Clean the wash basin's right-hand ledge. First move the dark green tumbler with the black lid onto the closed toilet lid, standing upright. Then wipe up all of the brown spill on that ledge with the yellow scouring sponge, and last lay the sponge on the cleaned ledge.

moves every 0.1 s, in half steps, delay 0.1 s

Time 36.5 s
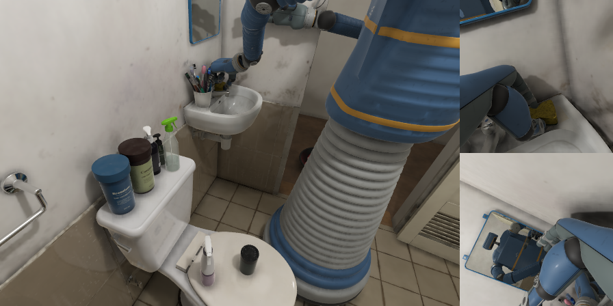C536 R536523560412489455454508588153t526483696i537667699m507668700r478668694e710544596 L496625577491593537588524460015t528451697i528392700m511428601r481431590e529507448

Lt499495499i501507498
L509500495t499493499i501509498
L521500488t500492498i502510498m500499499r500499499
L531502487t500492498i502510498
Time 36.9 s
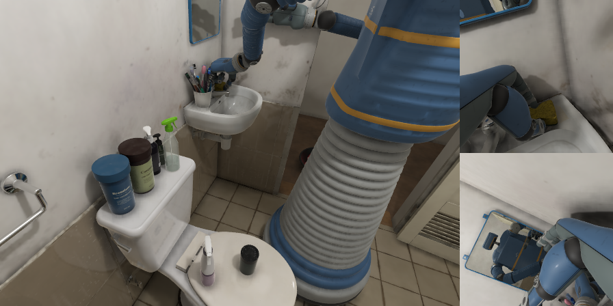C536 R536523560412489455454508588153t526483696i537667699m507668700r478668694e710544596 L497625577491593536588524460014t527450698i528393700m511429603r481432592e529507448

L535506490t500491498i501511498
L530508500i501511498m500500499
L528508518
L524506532r500500499
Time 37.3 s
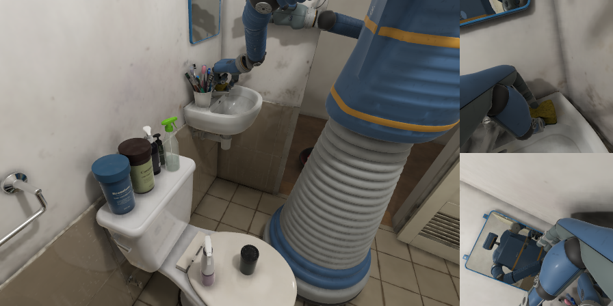C536 R536523559412489455454508588153t526483696i537667699m507668700r478668694e710544596 L500625576491593537588524460010t527447697i528394700m511428602r481431591e529507448

L522506543i502511498e542528540
L509506543e543530536
L490504536t501495499
L475504524t501494499
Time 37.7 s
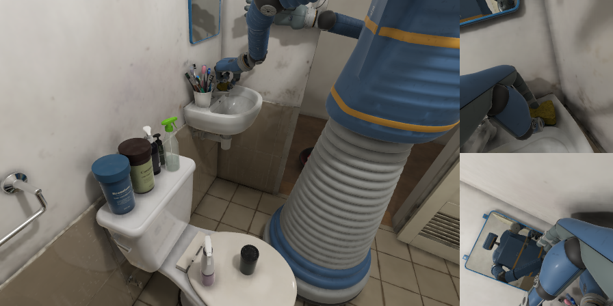C536 R536523560412489455454508588153t526483696i537667699m507668700r478668694e710544596 L502625583492593536589523460009t526446697i528395700m511428601r481431590e534509454

L464504507
L465506487i501511497
L469506467t501492498
L477502453
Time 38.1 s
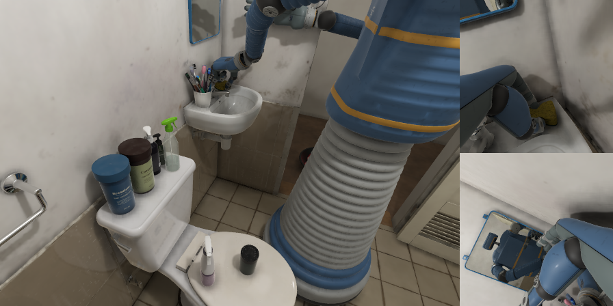C536 R536523560412489455454508588153t526483696i537667699m507668700r478668694e710544596 L498625584492593536589523460009t529447697i528397699m511428601r481431590e534509453

L489498451
L500494460
hold
hold
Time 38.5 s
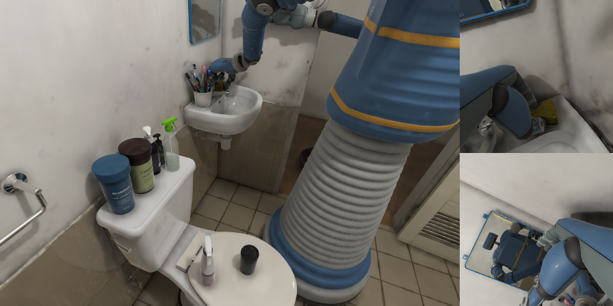C536 R536523560412489454454508588153t526483696i537667699m507668700r478668694e710544596 L496625578491593537589524460009t528447697i528397699m511428601r481431590e530508449

hold
L502498495t499495499i501506499
Lt499498500i501504500r500500501
Lm500500502r500501502
